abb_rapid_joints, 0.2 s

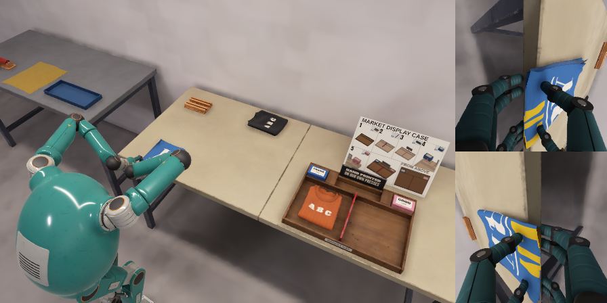R joints 119 40 -105 125 39 -83 -56, 492 -34 802, 68 0 -73, -73 -1 -68, 25, tips 0 -23 145, 12 20 146, -12 19 146. L joints 109 50 -99 132 -146 86 116, 486 81 801, 67 -1 -74, 74 0 67, 27, tips 0 24 145, 12 -20 146, -12 -20 146. Torso joints 387. Base. Camera -364 -969 2176, 61 35 -71, 49 -87 -1
T_ROB_R: MoveAbsJ [118.6,40.0,-105.4,125.2,39.1,-83.2,-56.1], vmax, fine, tool0;
T_ROB_R: g_MoveTo 24.7;
T_ROB_R: Set_thumb [0.0,-22.6,145.2];
T_ROB_R: Set_index [11.5,19.8,146.1];
T_ROB_R: Set_middle [-11.5,18.7,146.0];
T_ROB_L: MoveAbsJ [109.2,50.4,-98.6,131.7,-146.0,85.9,116.4], vmax, fine, tool0;
T_ROB_L: g_MoveTo 27.2;
T_ROB_L: Set_thumb [0.0,23.9,145.2];
T_ROB_L: Set_index [11.5,-20.4,146.2];
T_ROB_L: Set_middle [-11.5,-20.4,146.2];
Set_torso [387.0];
Set_base [0.0,0.0,0.0];

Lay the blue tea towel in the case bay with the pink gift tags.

T_ROB_R: MoveAbsJ [119.0,40.4,-105.0,125.5,39.8,-83.2,-56.4], vmax, fine, tool0;
T_ROB_R: g_MoveTo 19.5;
T_ROB_R: Set_thumb [0.0,-20.2,145.2];
T_ROB_R: Set_index [11.5,16.7,146.6];
T_ROB_R: Set_middle [-11.5,15.5,146.5];
T_ROB_L: MoveAbsJ [109.7,50.7,-98.1,131.6,-145.3,85.8,116.0], vmax, fine, tool0;
T_ROB_L: g_MoveTo 22.3;
T_ROB_L: Set_thumb [0.0,20.8,145.1];
T_ROB_L: Set_index [11.5,-17.3,146.1];
T_ROB_L: Set_middle [-11.5,-17.3,146.1];
Set_base [0.3,-0.1,0.0];
